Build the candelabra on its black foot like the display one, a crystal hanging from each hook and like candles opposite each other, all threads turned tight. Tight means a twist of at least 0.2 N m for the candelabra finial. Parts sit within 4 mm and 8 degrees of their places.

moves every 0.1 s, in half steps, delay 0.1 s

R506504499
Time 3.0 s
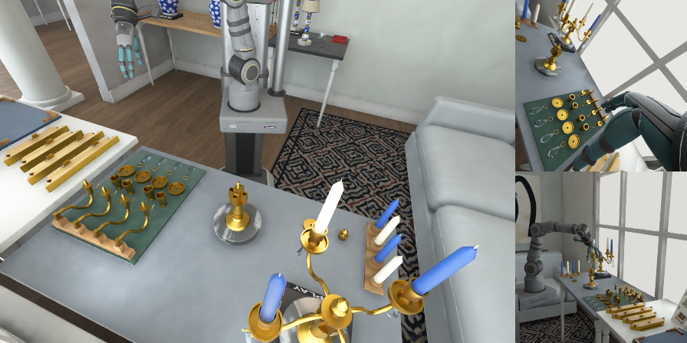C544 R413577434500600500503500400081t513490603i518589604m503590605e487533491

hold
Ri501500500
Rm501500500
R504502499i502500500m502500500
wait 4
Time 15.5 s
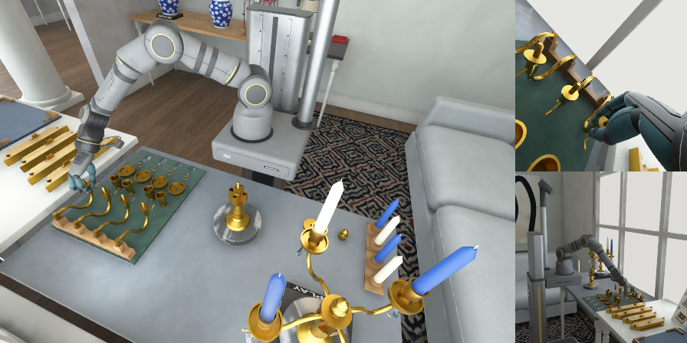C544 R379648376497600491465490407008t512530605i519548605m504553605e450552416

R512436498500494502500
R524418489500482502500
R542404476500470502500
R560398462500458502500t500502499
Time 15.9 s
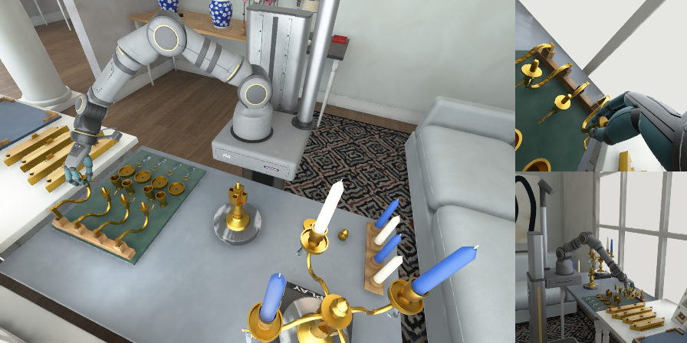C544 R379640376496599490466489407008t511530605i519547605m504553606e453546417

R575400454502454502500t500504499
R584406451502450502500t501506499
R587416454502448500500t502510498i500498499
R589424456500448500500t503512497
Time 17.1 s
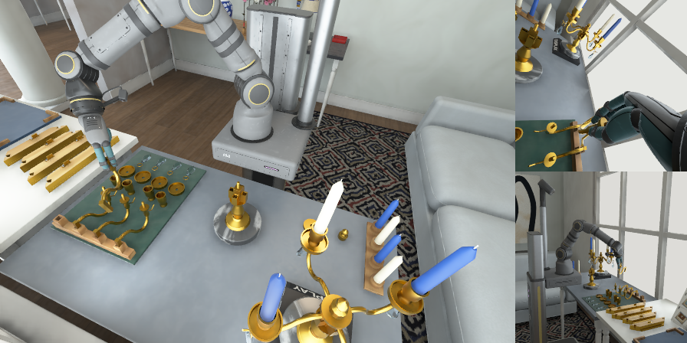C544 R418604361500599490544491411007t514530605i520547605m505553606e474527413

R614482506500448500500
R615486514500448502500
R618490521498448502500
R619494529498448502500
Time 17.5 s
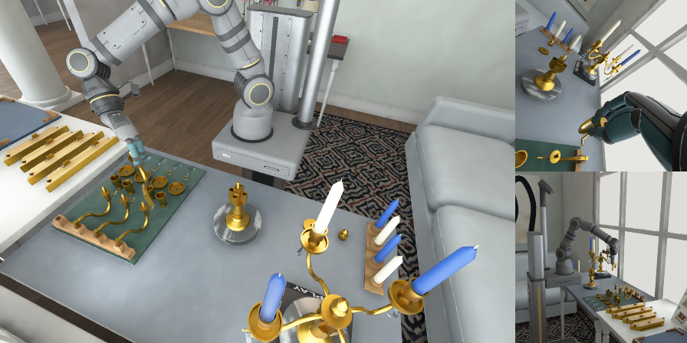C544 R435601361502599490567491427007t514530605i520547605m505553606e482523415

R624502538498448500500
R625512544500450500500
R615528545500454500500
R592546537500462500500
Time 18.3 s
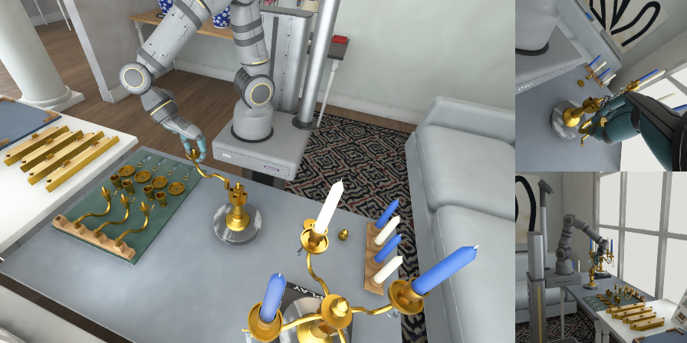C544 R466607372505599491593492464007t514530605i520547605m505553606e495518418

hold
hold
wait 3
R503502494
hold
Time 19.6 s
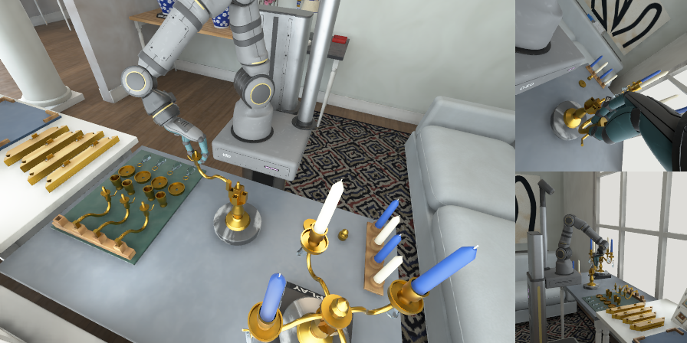C544 R466608372506599491593492465007t514530605i520547605m505553606e495519418

R494498497485478494500
R494504497483474492500
R494508497481472491500
R497512495485476492500
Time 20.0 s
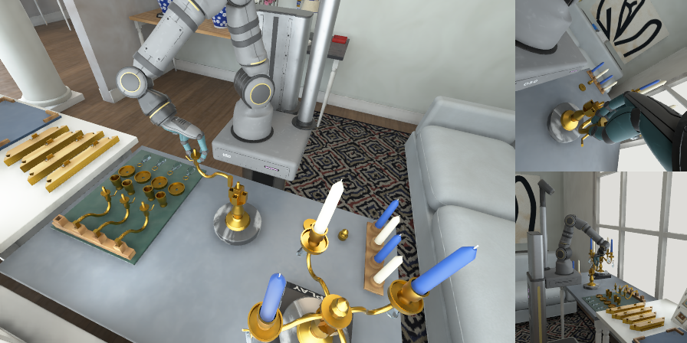C544 R465607372510598485596486476007t514530605i520547605m505553606e492519417

R499514496487480494500
R501512496
hold
hold
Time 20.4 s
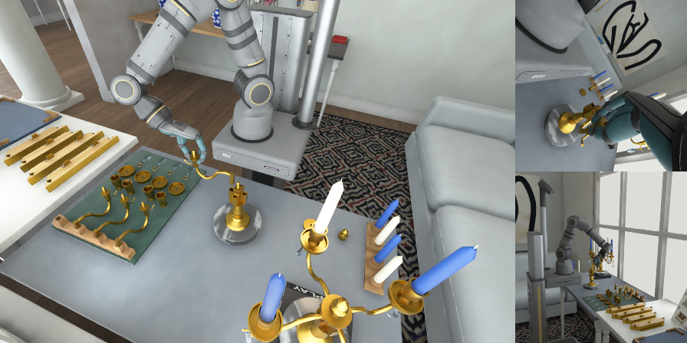C544 R465609372516596479598481488007t514530605i520547605m505553606e487521415

hold
R505506497
R504512499500502502500
R504518499
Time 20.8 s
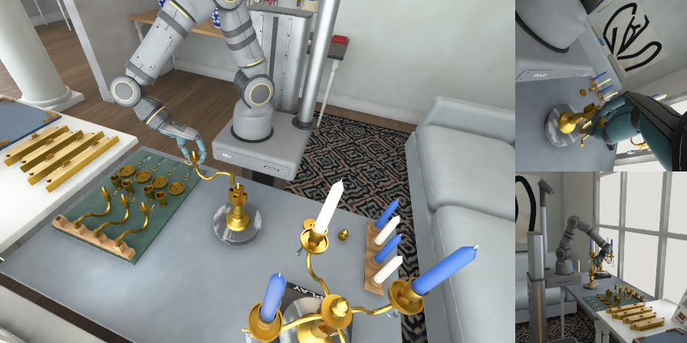C544 R465609372516596478598481489007t514530605i520547605m505553606e487521415

R502522498
R502524498
R503524496
R503526496
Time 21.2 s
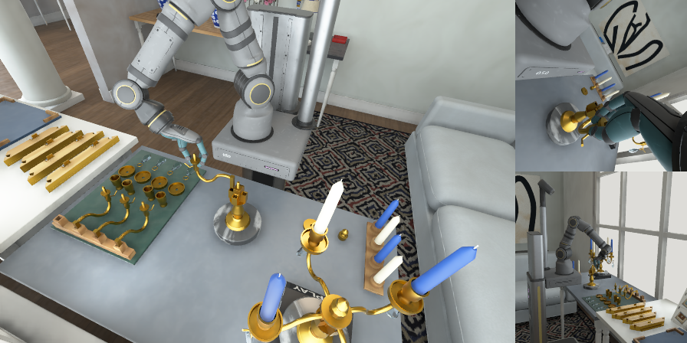C544 R465612372515596478598482488007t514530605i520547605m505553606e485522415

R503528496
R502530498
R502530498
R504530499
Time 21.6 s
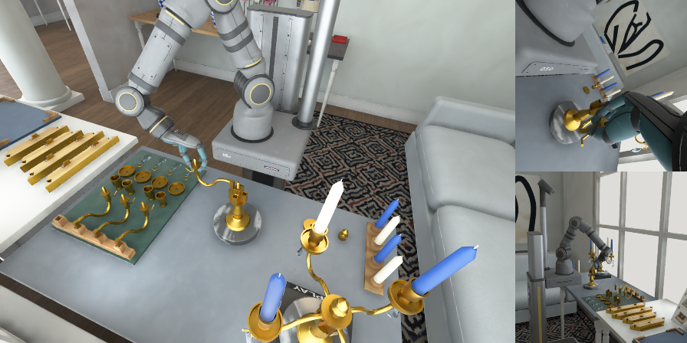C544 R465616371515596478598482488007t514530605i520547605m505553606e483523414

R502530498498500500500
R502526498497500495500
R500520500495500491500
R500514498
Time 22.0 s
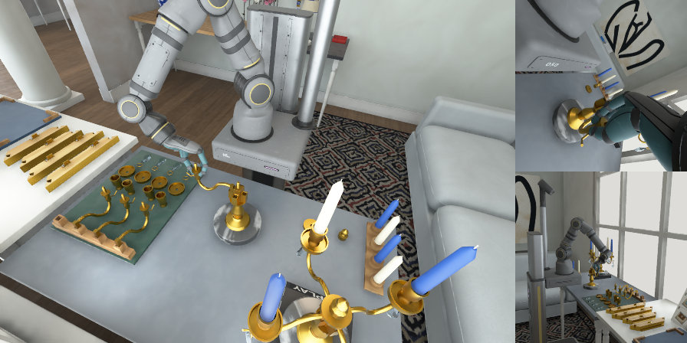C544 R465621372516596477598481489007t514530605i520547605m505553606e480524413

hold
hold
hold
Rt499500500i499498499m500495498
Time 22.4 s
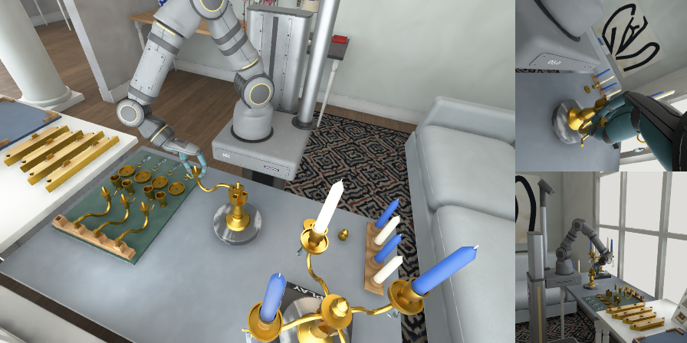C544 R464622372519595476597478489007t514530605i520547605m505553606e477525412

Ri500499500m500498499
Rt500500499i500501500m500501500
Rt500500499i500502500m500502500
Rt500499500i500503500m500502500
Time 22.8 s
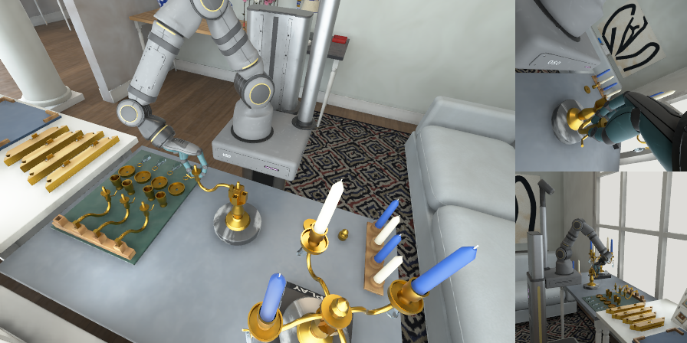C544 R464622372519595476597478489009t513529605i520547605m504554606e477525412

Rt500498500i500503500m500502500
Rt500493500i500506500m500505500
Rt500488500i500512501m500510500
Rt500488500i500513501m501510500
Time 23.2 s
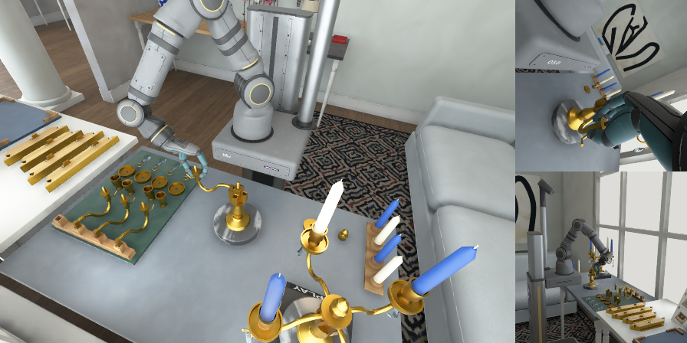C544 R464622372519595476597478489018t513524605i520552605m505558606e477526412

Rm501505499
Ri500505500
R504498501m500499500
R508484515t499498500
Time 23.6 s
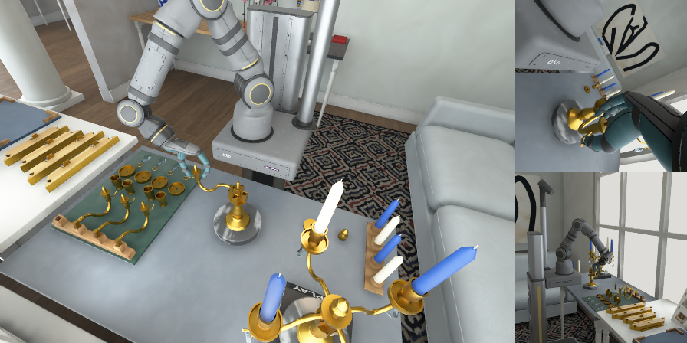C544 R464622372519595476597478489036t513516604i520564605m505565605e477526412

R514466532
R519448549502506500500t500499500
R518438557502514500500
R493446548504526501500
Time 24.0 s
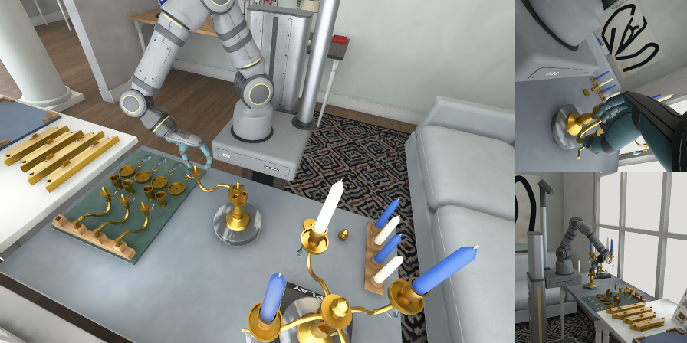C544 R466617377518595476597478488038t513514604i520564605m505565606e482523415

R463460533506536501500
R436480511508544501500
R424496497508548501500
R421506489508550503500
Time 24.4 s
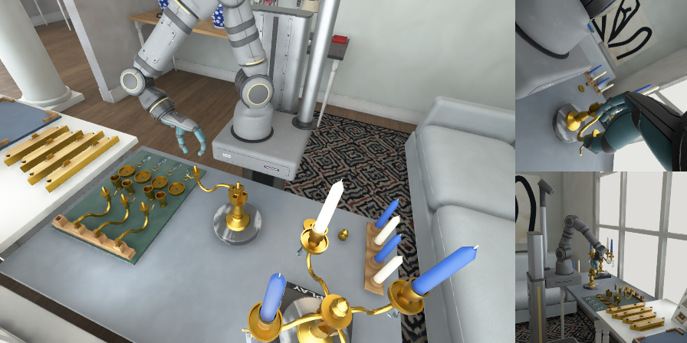C544 R460610382513596476593479469038t513514604i520564605m505565606e489520419

R423510485508550501500
R426510483508550501500
R428512482508550501500
R430512482508550501500
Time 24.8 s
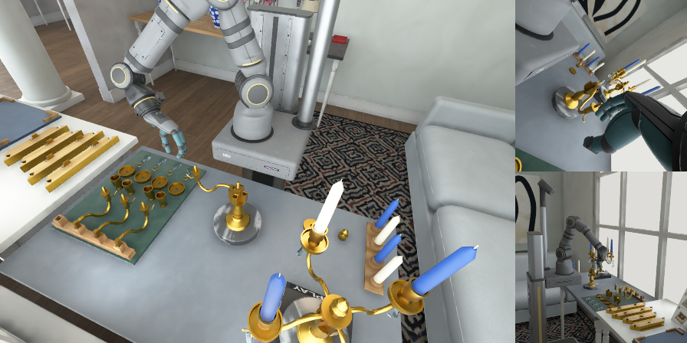C544 R447612380507597477581482444038t513514604i520564605m505565606e485521419

R432512482508550501500
R434512484506550501500
R434514483506550499500
R434514483506550499500
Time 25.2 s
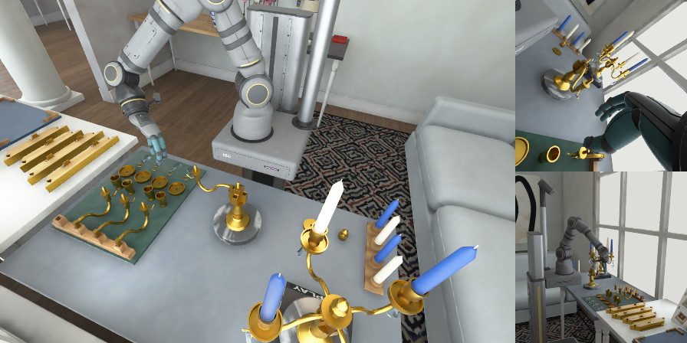C544 R436613378501598480563484424038t513514604i520564605m505565606e481523419

R434516483507550497500
R436518483506550499500
R436520485507550497500
R436524485507550497500
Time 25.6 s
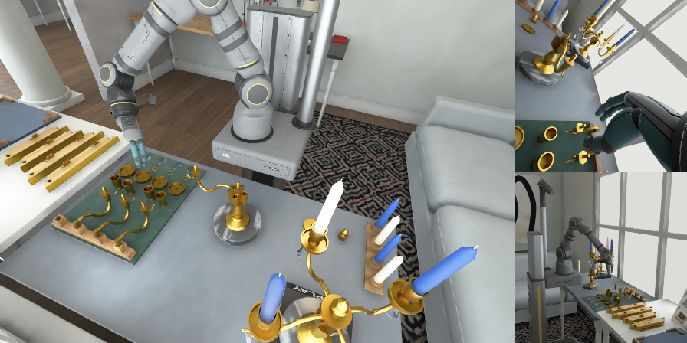C544 R425616376498599484540487409038t513514604i520564605m505565606e478524418

R434526484507550497500
R434530484507550497500
R434532483505550497500
R434536483505550497500
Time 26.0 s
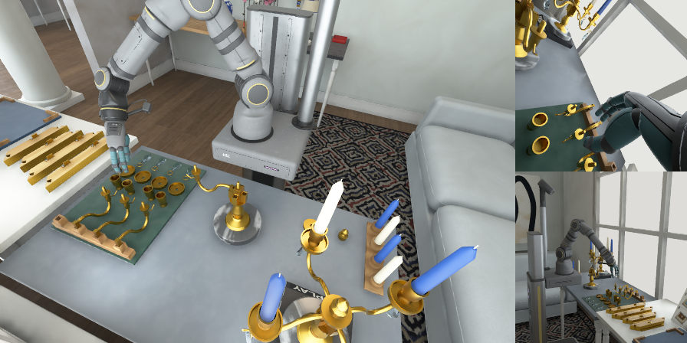C544 R414620374496599489514490402038t513514604i520564605m505565606e474526417

R432542482505550495500
R432548482505550495500
R434556483503550494500
R442564484503546496500
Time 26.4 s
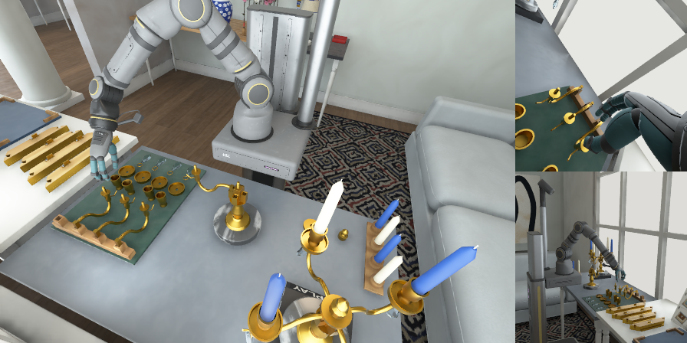C544 R403626372497600493487492401038t513514604i520564605m505565606e469530415

R453566487503540496500
R469552492502528498500
hold
hold
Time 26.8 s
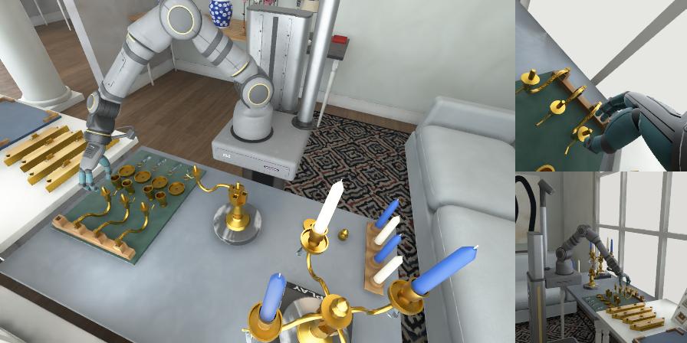C544 R395635370498600494467494406038t513514604i520564605m505565606e462536412

hold
hold
R505524497
R505544497498500502500
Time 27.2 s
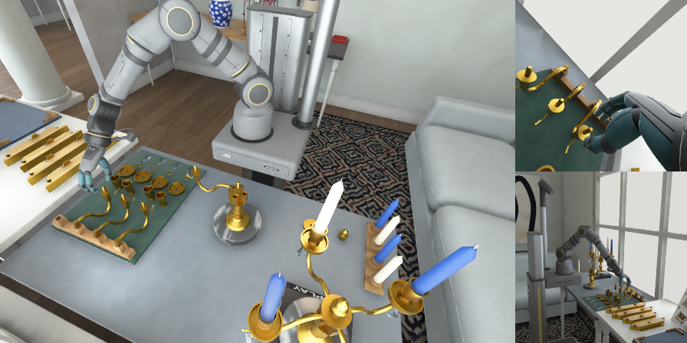C544 R395636370498600495465494406038t513514604i520564605m505565606e462537412

R505562497
R503564496
R503556496
R503546496
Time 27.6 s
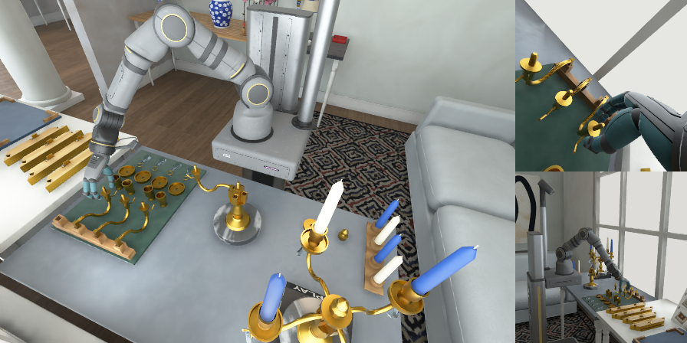C544 R395644370498600494465493406038t513514604i520564605m505565606e458541412

R503530496
hold
hold
R504502499
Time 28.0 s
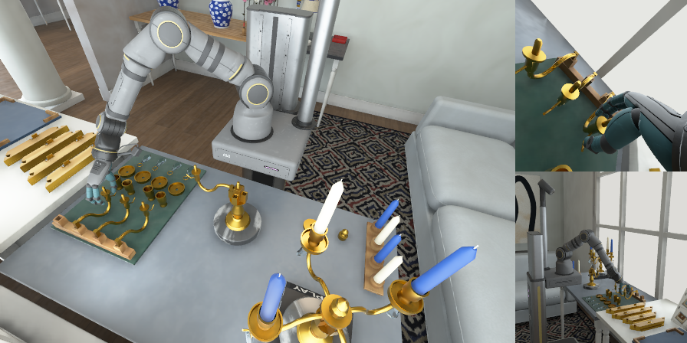C544 R395649369498600494465493406038t513514604i520564605m505565606e455544412

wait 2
Rt500505500i500495500m500494500
hold
R502502500t500505500i500495500m500494500
Rt500504500i500495500m500494500
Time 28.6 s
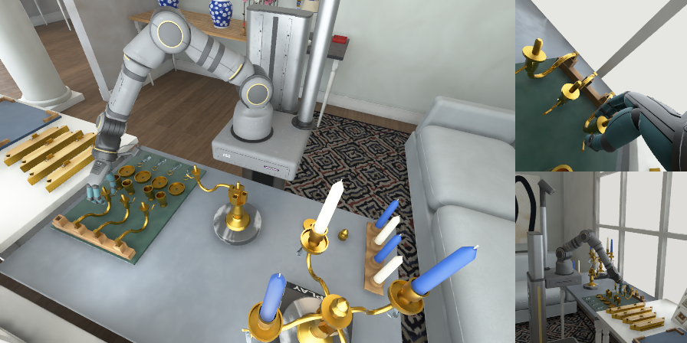C544 R395649369498600494465493406029t513518605i520560605m505559606e455544412

Rt500504500i500495500m500494500
Rt500504500i500495500m500494500
Rt500505500i500494500m500494500
Rt500505500i500494500m500494500
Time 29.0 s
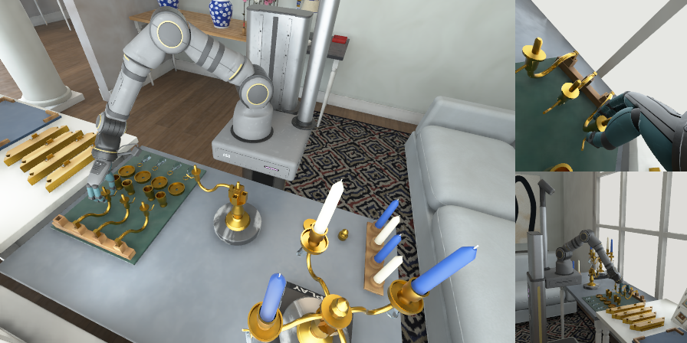C544 R394649370498600494465493406019t513522605i520554606m505552606e455544412

Rt500505500i500494500m500494500
Rt500505500i500494500m500499499
Rt500501500i500498500m500497499
Rt500507498i499497498m500495497
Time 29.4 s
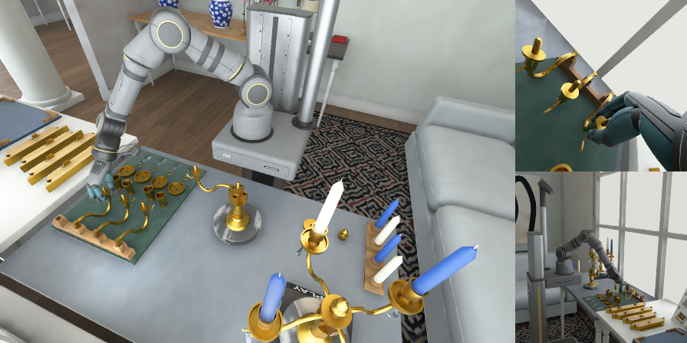C544 R394649369498600494465493406011t513526605i520549606m505550606e455544412

Rt501511496i499495497m500492496
hold
Rm499493497
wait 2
R504500499
hold
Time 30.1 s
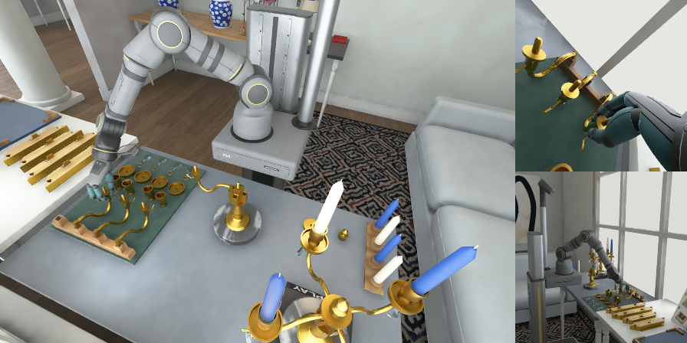C544 R394649369498600494465493406009t513527604i520549605m505548605e455544412

R506498501
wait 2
Rt500510497i498494498
Rt500511497i498493498m500492497
R504502501t500513496
Ri499492497m500491496
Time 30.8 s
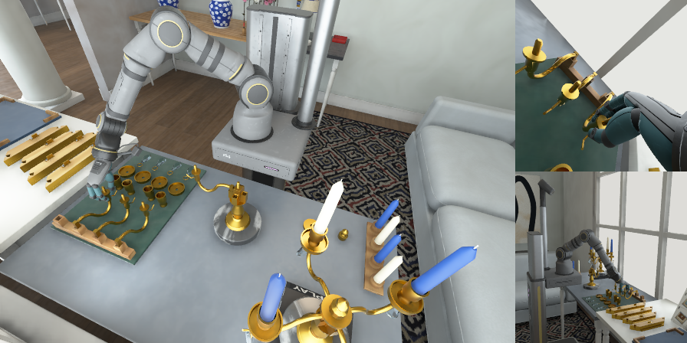C544 R395649370498600494465493406008t513528604i520549605m505549606e455544413

Rt498503501m500493497
hold
hold
Rt499508499
Rt499511497i498494498
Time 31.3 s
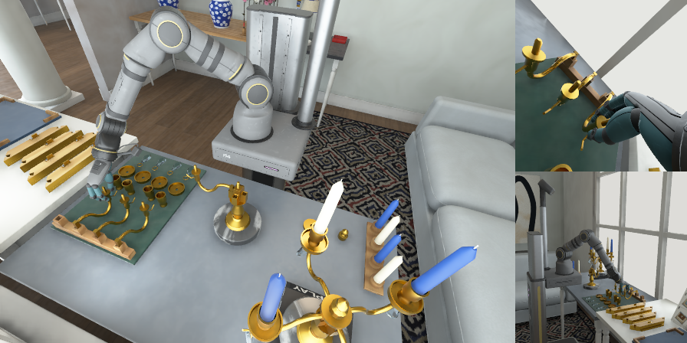C544 R394649369497600494465493406009t512527606i521548605m505549606e455544413

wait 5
R506498501496500501500
R506494503492500503500
R506482503
R506470503
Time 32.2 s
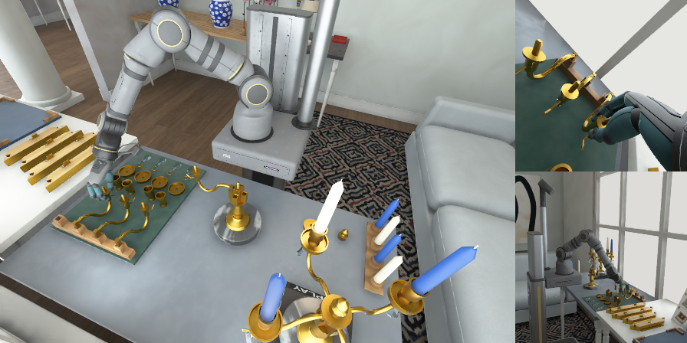C544 R394648370497600491465491407009t512528605i520549605m505549606e455544413

R506458503498502502500
R506448501498498502500
R510436499498486502500
R519428495498470502500
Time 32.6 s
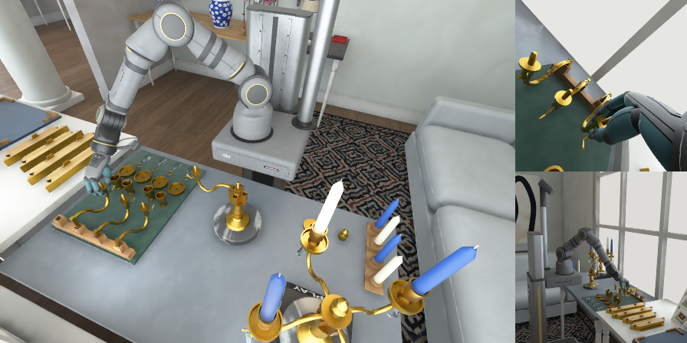C544 R395642370496599490465489407009t511528605i520549605m506549606e457541414

R526426488500458500500
R535430483500452500500
R539436479502450500500
R543442480500450502500
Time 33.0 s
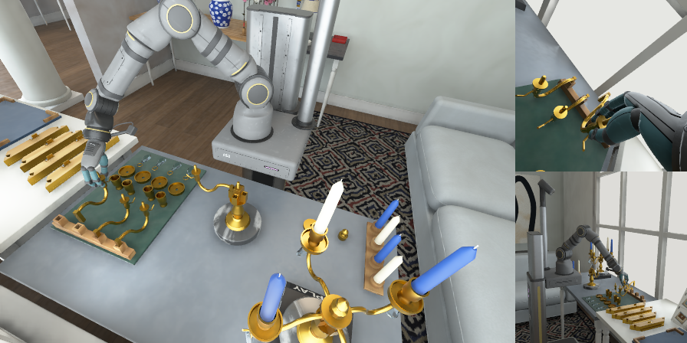C544 R398631368498599489486489402009t511527605i520548605m506549606e462536414

R543446480500450502500
R543448480500450502500
R543450480500450500500
R543452480500450500500
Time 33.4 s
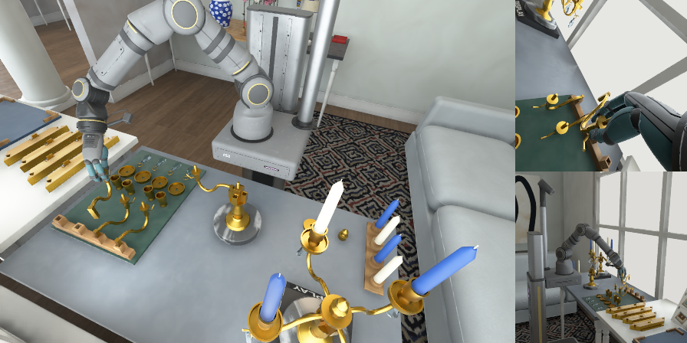C544 R405622366500599489513489401009t511527605i520548605m506549606e465534413

R545456480500450500500
R545458480500450500500
R545460480500450500500
R546462478500448500500
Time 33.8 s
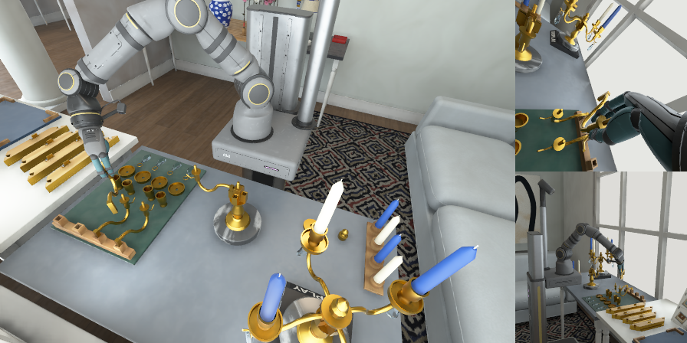C544 R411615363502599490539489409009t510527605i520548605m506549606e466533412

R546464478500448502500
R546466478500448502500
R548468478500450500500
R548470476498450500500
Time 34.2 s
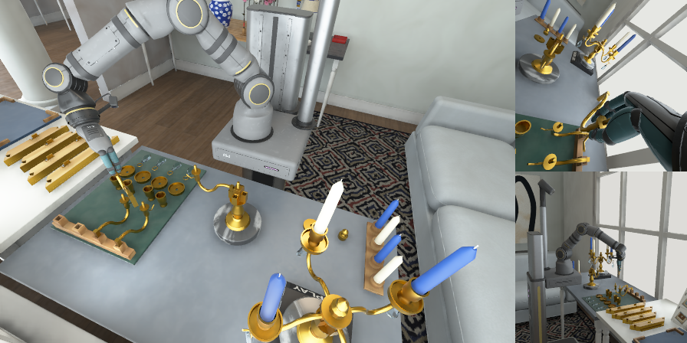C544 R418609360504599491563490423009t510527605i520548605m506549606e467533410

R550474477498450500500
R550476477498450500500
R550478477500450500500
R550480477500450500500
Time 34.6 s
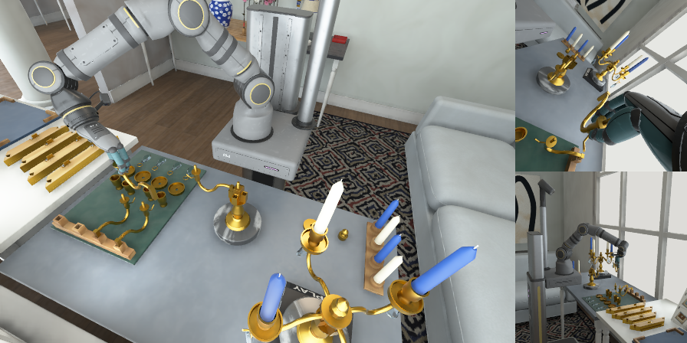C544 R425605356506599491582490443009t510527605i520548605m506549606e467533408

R552482475500450500500
R552484475498450500500
R554486475498450500500
R554486475498450502500
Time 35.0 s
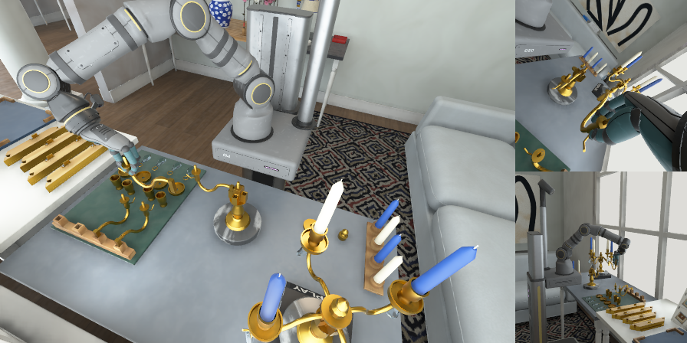C544 R432601353508599493594490468009t510527605i520548605m506549606e468534404

R554488475500450502500
R554490475500448500500
R554492475500448500500
R556496476498450500500
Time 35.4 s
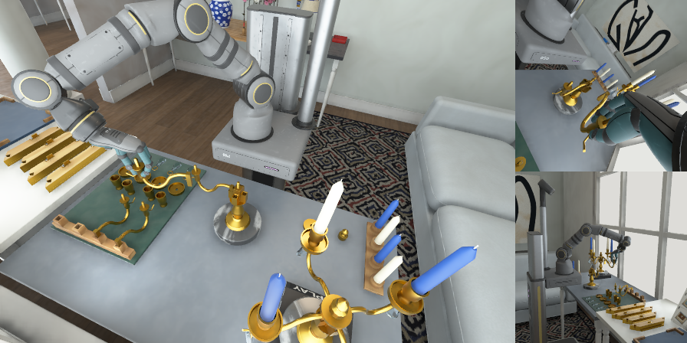C544 R440599349509599495599490495009t510527605i520548605m506549606e469535400

R556496474498450500500
R556498474498450500500
R558498474500450500500
R558500474500450500500
